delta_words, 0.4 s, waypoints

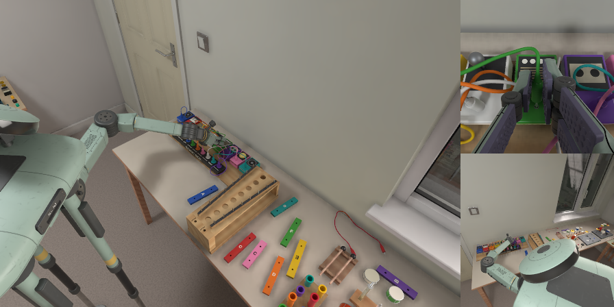R -58 1028 1156, 56 66 50, 67 0 -75, 11. Base. Camera 1108, -1 70 72, 100 1 0

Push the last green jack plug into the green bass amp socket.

R left 13 near 11 tipnear 3 tipleft 4 close 4 B500500500
